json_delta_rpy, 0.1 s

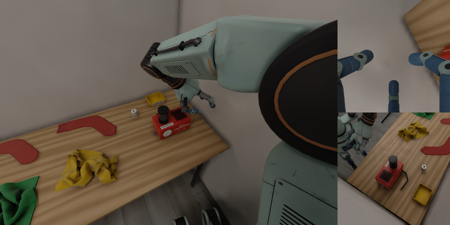R 404 -28 305, -5 -67 -74, 77 44 -46, 59, tips 0 -44 146, 30 17 145, -30 17 145. Camera 54 192 657, 68 -16 -72, -23 -97 0

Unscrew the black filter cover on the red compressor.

{"arm": {"position": {"x": 8.0, "y": 8.4, "z": -2.9}, "rotation": {"roll": 2.2, "pitch": -6.6, "yaw": -8.8}, "grip": 0.47, "thumb": {"thumb_x": 0.0, "thumb_y": -15.6, "thumb_z": 2.2}, "index": {"index_x": 18.3, "index_y": 11.1, "index_z": 4.1}, "middle": {"middle_x": -18.3, "middle_y": 10.1, "middle_z": 4.1}}}
